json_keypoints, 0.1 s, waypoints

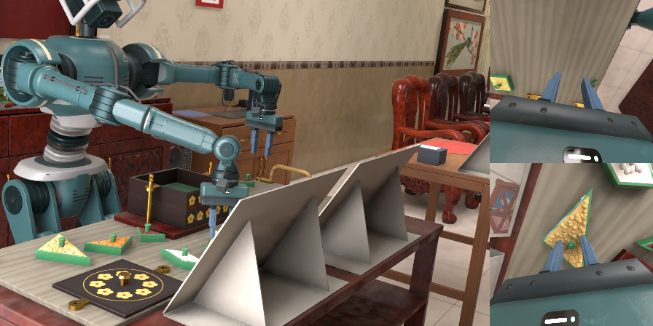R 636 -110 892, 6 -7 -100, -72 -69 0, 32. L 434 363 1002, -1 0 -100, -100 1 1, 40. Base. Camera 1483 -1350 1406, -53 82 -22, 83 56 9
{"right": {"points": [628.2, -102.2, 1011.5, 654.7, -92.0, 892.0, 617.2, -128.2, 892.0]}, "left": {"points": [435.1, 363.2, 1121.9, 404.4, 362.8, 1002.1, 464.2, 362.4, 1001.7]}, "base": [0.0, 0.0, 0.000]}

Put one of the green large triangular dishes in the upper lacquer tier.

{"right": {"points": [628.6, -103.2, 1009.5, 655.1, -92.0, 890.1, 617.3, -127.8, 889.7]}, "left": {"points": [435.3, 364.1, 1121.4, 405.2, 363.2, 1001.5, 465.1, 363.2, 1001.4]}, "base": [0.1, -0.1, 0.000]}
